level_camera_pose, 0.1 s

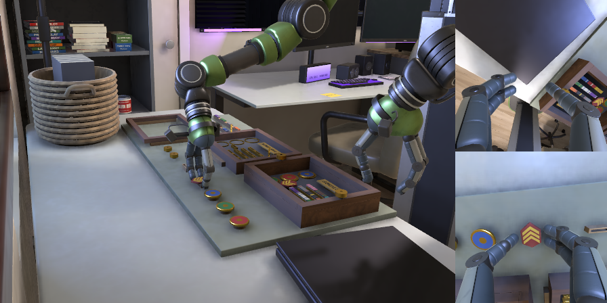R -57 420 1002, 0 100 0, -41 0 91, 40, tips 0 -29 146, 12 28 146, -12 28 146. L 290 308 741, 0 100 0, -81 0 59, 47, tips 0 32 145, 12 -32 147, -12 -32 147. Base. Camera 1196, 1 33 94, 100 -2 0
R486605500500600500459500591040t500500500i500500500m500500500 L572577435500600500419500559047t500500500i500500500m500500500 B500500500

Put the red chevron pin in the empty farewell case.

R486605500500600500459500591030t500506499i500495500m500495500 Li500500501m500500501
